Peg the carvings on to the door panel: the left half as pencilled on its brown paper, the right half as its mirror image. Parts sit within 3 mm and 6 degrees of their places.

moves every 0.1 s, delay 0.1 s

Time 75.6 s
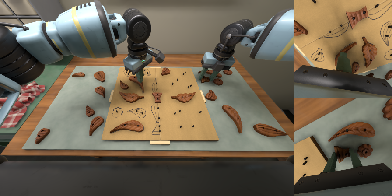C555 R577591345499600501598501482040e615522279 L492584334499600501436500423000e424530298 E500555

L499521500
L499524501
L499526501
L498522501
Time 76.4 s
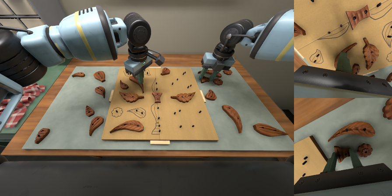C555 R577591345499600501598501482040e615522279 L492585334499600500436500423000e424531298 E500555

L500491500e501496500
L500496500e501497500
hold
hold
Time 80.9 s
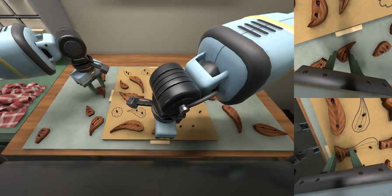C555 R511588279499600502501498600040e585512293 L442592327499600500450500413038e383535279 E500555

R500504500
hold
hold
R500504500499500500510
R500504500499500500508
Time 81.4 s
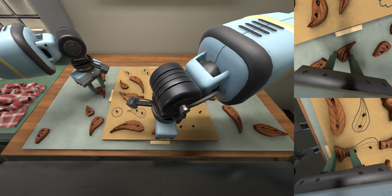C555 R511588279499600502501498600039e585512292 L442592327499600500450500413038e383535279 E500555

hold
hold
R500495501 L500495501
R500485501 L500484501
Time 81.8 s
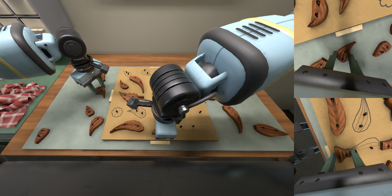C555 R511589279499600501501499600048e585512292 L442592327499600500450500413038e383535279 E500555

R505480500 L504476498500499500500e501487500
R513483499500501500500e516489491 L511476495500496500500e505486504
R525489499500502500510e527492487 L522482492499492500500e511490508
R538493501500503500500e540498482 L533489488499488500500e517492513
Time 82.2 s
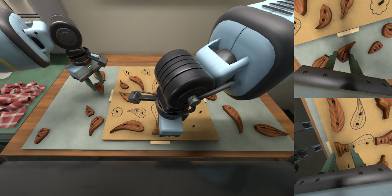C555 R514582279499600501501499600047e589509290 L445583326499600500453500412038e384531279 E500555

R548497501500504500500e550505476 L541495485500485500500e522494516
R554499501500505500500e554510469 L547498483500484500500e527494519
R557500505500506499500e556514463 L550500481500482500500e532495519
R557500511500506499500e554517458 L551500481500482500500e535495519
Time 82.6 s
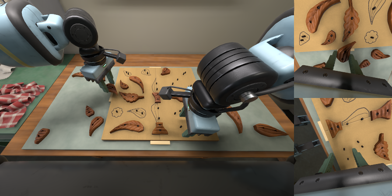C555 R534580279499600501507499600057e610510279 L462580320499600500473500404038e393528286 E500555

R557500511499505500500e550521453 L550500481500482500500e538495518
R560500508500505500500e547530448 L551501481499481500500e541495517
R562500502500505499500e541532444 L551500481499481499500e543494515
R562500496500506499500 L550500481500482499500
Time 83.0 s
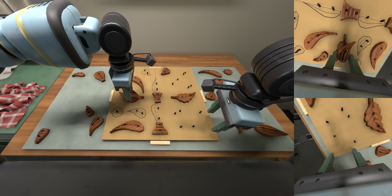C555 R560580283499600501516499599057e633521258 L485580312499600500501500400038e410525294 E500555

R559499492500506499500 L549500482500482500500
R557500488500505499500 L550500482500481500500
R555501489500505500500 L549500482500482500500
R554502495500505500500 L547501483500483500500e545494499
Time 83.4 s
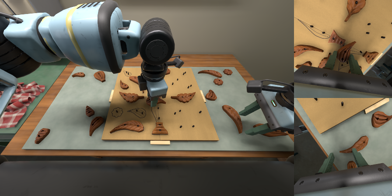C555 R586580280499600501524500597057e646534230 L507580304499600500529500404038e431524298 E500555

R549504499500504499500 L541502485500485499500e541497498
R538507500500503499500 L532504488500488500500e531501497
R526510501500503499500 L523504492500492499500
R516511501 L513505495500495500500
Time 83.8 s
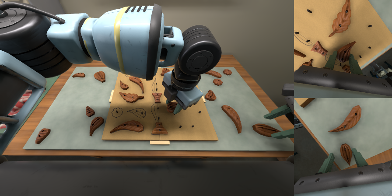C555 R607582278499600501530499595057e647542213 L525581297499600500550501413038e449523297 E500555

R507507501 L506502498
R502504500 L501503499
R500502500 L500502500500500499500
hold
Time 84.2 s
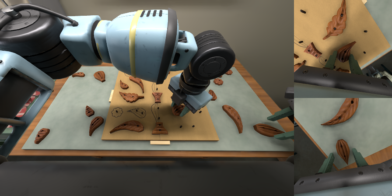C555 R612585278499600501532500595057e647543210 L529583296499600500554501416038e453523296 E500555

hold
hold
R499504501 L500501500
R499509501500499500500 L500503501
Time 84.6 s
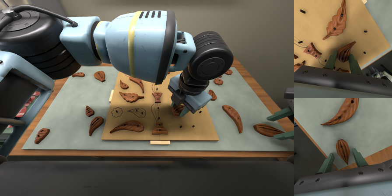C555 R612586278500600501532499595057e647543210 L529583296500600500554500416038e452524297 E500555

R499512501 L500504501
R500512500 L500504500
R500509500 L500506500
R500505500 L500508500
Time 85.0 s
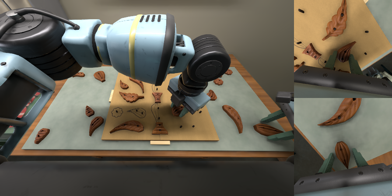C555 R611590279500600501531500595057e647543210 L529585296500600500554500416038e452524297 E500555

R500503500 L500511500
R500502500500500500460 L500515500
R500501500500500500460 L500516500
R500500500500500500460 L500517500
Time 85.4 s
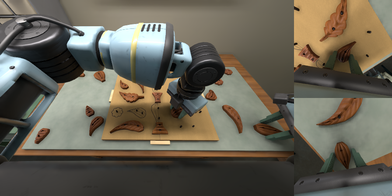C555 R611592279500600501531499595045e647543210 L529588296500600500554500416038e453527297 E500555

R500500501500500500490 L500518500
R500501502500500500490
R501501502500500500490 L500509500
R501500501 L500503500
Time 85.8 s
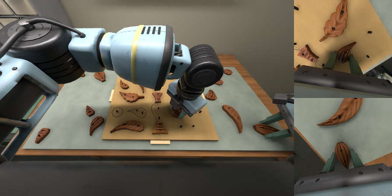C555 R611592279500600501531499595043e647543210 L529589296500600501554501416038e453527298 E500555

L500502500e502496499
Re500500499 Le501498500
hold
hold
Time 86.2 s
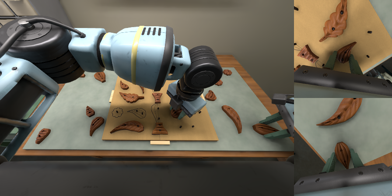C555 R611592279500600501531499595043e647542210 L529589296500600501554501416038e453526297 E500555

L500502500500500501510
L500502500500500501508
hold
hold
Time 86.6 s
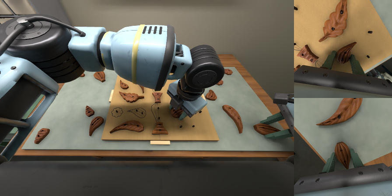C555 R611592279500600501531499595043e647543210 L529589296499600501554501416046e453527297 E500555

R500498500 L500498500
R500489500 L500489500
R499479501500499500500 L499481501
R492476504500496500500 L493481501500503499500
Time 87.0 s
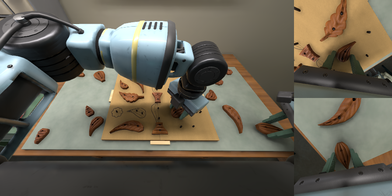C555 R611588279500600501531499595043e647543210 L529586296499600501554501416046e453526297 E500555

R483479508500492500500 L485486500500506500497
R472485514500485500500 L474491501500510500500
R463491519500480500500 L466495501499514500500e467495502
R454496523500476500500e494481551 L459498501499516500500
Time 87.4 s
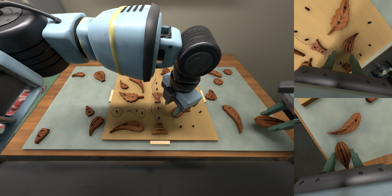C555 R602580283500600501514499599043e647539219 L521580296499600501543501410043e446523297 E500555

R450499525500474500500e488476556 L455500501500518500500
R448500526500473500500e482475559 L453500501500519500500
R448501526500473500500 L453501501500519500500
R449500526500473501500 L454500501500518500500
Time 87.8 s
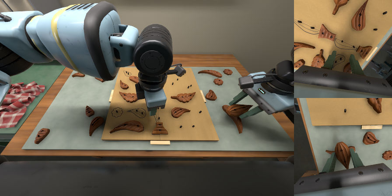C555 R580580294500600501474500597043e642529243 L501580296500600500517500401043e427522297 E500555

R449500526500472501500 L454500501500518501500
R449500526500472500500 L454500501500519501500
R449500526501473500500e460490546 L454500501500519500500
R448500526501473501500e458491541 L454500501500518500500
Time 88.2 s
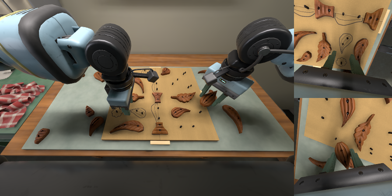C555 R557580306500600500436500577043e627524267 L481580297500600500488500401043e406525292 E500555

R448500525500473501500 L453500501500518501500
R449500525500473500500 L454501501500519501500e461505474
R450500526501473500500 L455500501500519500500e462503470
R451501525501474501500 L456501500500518500500
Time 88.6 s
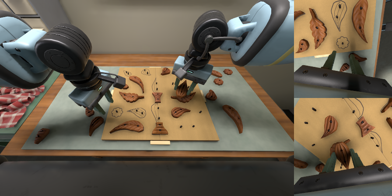C555 R534579317500600500410500544043e607522285 L460580297500600500460500408043e387528281 E500555

R455501523501476501500 L459503500500517501500
R463503519500480500500 L467507501500514501500
R472504515500485500500 L475509501500510500500
R483505509501491500500 L484510500500507500500
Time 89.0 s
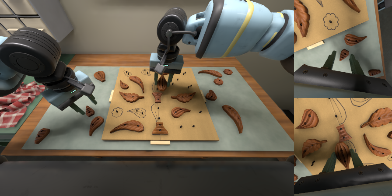C555 R515581326500600500401500512043e588524294 L443582297500600500440500420043e373531269 E500555

R491504505501495500500 L492509500
R498503502 L498506501500501500500
R500502501
L500501500
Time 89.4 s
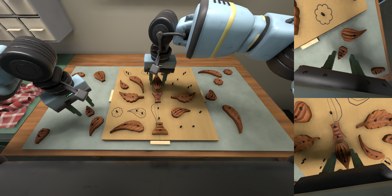C555 R512582328500600500400500505043e582525296 L440586297500600500436500423043e370534265 E500555

hold
hold
hold
R500501499 L500504500
R500502499 L500508500
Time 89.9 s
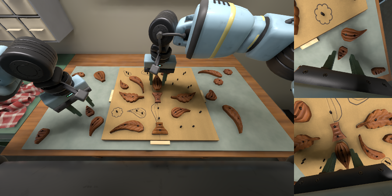C555 R512582328500600501400500505043e582525296 L440586297500600500437500423043e370534265 E500555

R500503500 L500511500
R500504500 L500511501
R500506500 L500509500
R500508500 L500506500
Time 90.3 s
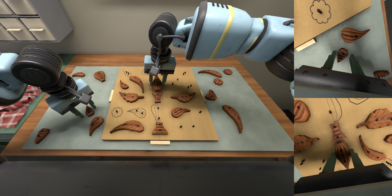C555 R512584328500600501400500505043e582526296 L440591297500600500437500423043e370536265 E500555

R500511499
R500516499e499505501 L500501500500501500460
R500521499e500508501 L500501501500501500460
R500525499e501511501 L500501501500500500463
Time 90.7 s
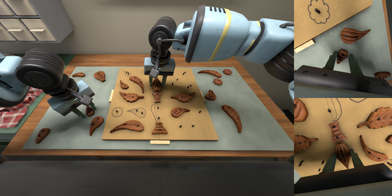C555 R512586329500600502400499505044e582527297 L440592297500600500436500423031e370537265 E500555

R500525499e501511501
R500517499 Le500497500
R500508499
R500502499
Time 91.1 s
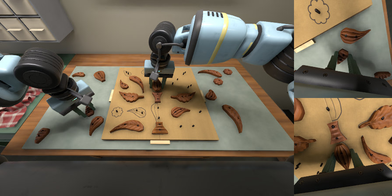C555 R512588329499600502400499505044e582527297 L440591297500600500436500423030e370536265 E500555

R500500499
hold
hold
R500500499499500500510
R500500499499500500508
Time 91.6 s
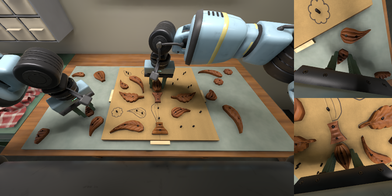C555 R512588328500600501400499505043e582527297 L440591297500600500436500423030e370535265 E500555

hold
hold
R500492501
R499477501
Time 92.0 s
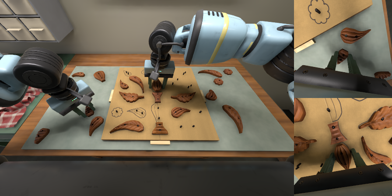C555 R512588328500600500400500505051e582527297 L440591297500600500436500423030e370535265 E500555

R499475498
R500486491
R501497489500500500460
R501501492500500500460
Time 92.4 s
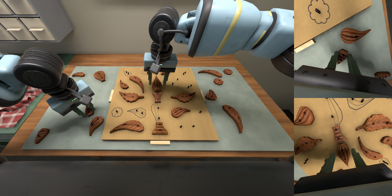C555 R512580326500600501400499505051e583523296 L440591297500600500436500423030e370535265 E500555

R500501495500500500460
R500501498500500500470
R500503500
R500505500
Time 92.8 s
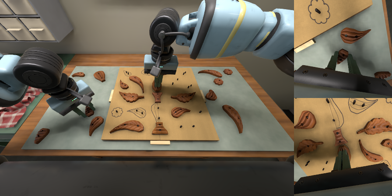C555 R512580324499600501400499505000e584523295 L440591297500600500436500423030e370535265 E500555

R500509500
R500514500
R500519501
R500527501
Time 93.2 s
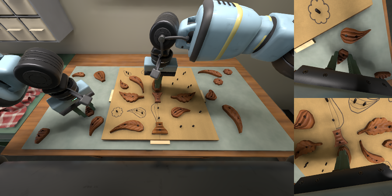C555 R512582324499600502400499505000e584525296 L440592297500600500436500423030e370536265 E500555

R500529501
R500525501
R500515502e498503501
R500502502
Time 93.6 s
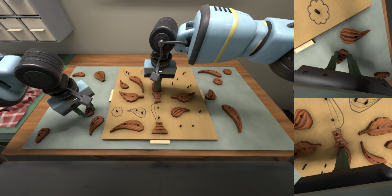C555 R512585324499600502400499505000e584526297 L440592297500600500436500423030e370536266 E500555

R500493502
R500487501
R500487500
R500493500
